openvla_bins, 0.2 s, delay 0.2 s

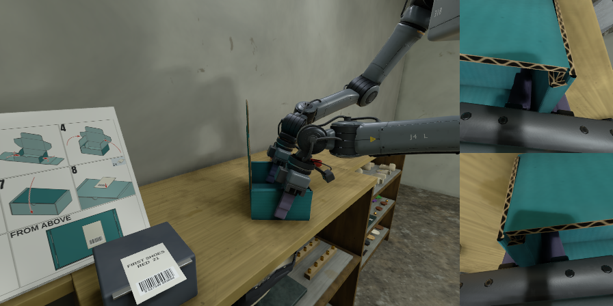R 149 90 854, -33 88 33, -6 33 -94, 18. L 134 155 619, -33 92 23, -6 23 -97, 18. Base. Camera 349, -1 -96 -28

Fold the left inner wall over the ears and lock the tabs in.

128 128 128 128 128 128 49 128 128 128 128 128 128 19 128 128 128
